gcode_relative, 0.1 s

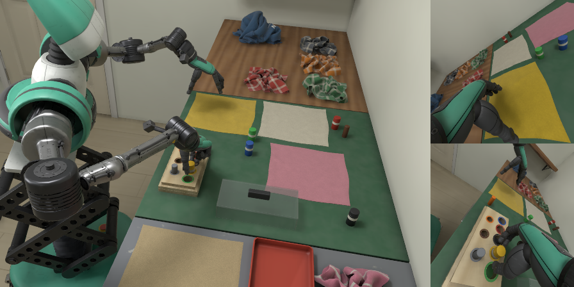R 433 -205 898, -1 1 -100, 50 87 0, 42, tips 15 18 124, 24 75 125, 6 75 125, -10 40 66, -21 39 59. L 527 160 939, 0 0 -100, -100 0 0, 96, tips 15 12 123, 21 -106 124, 4 -106 125, -13 -107 122, -28 -104 102. Base. Camera 327 -1072 1643, 16 78 -60, 99 -16 5

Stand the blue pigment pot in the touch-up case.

T1 G91 G1 X0.0 Y0.0 Z5.7 A0.0 B0.0 C0.0 S43.2
